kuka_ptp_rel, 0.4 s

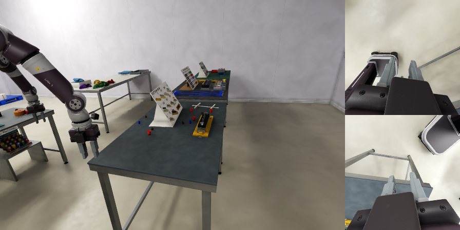R joints 15 29 34 88 0 30 111, 444 -294 181, 0 0 -100, -81 59 0, 34. L joints 57 46 27 78 0 29 23, 302 558 123, 0 1 -100, 98 -17 0, 34. Torso joints 870. Base. Camera 348 -999 569, 56 75 -36, 78 -62 -7

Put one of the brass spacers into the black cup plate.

SET_base({forward 18.0, left 40.2, turn_left -6.11})
